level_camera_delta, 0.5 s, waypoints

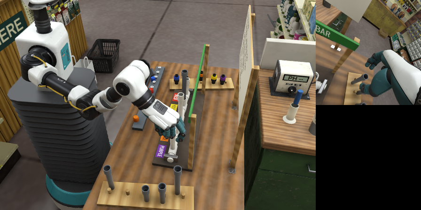R 16 646 600, 8 100 -3, 90 -8 -42, 47, tips 15 16 124, 23 78 125, 6 78 125, -10 40 66, -22 39 59. Base. Camera 906, -2 65 76, 100 3 0

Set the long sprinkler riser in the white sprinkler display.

R521574436499516500501t500500500m500501500r500500500l500500500 B500500500
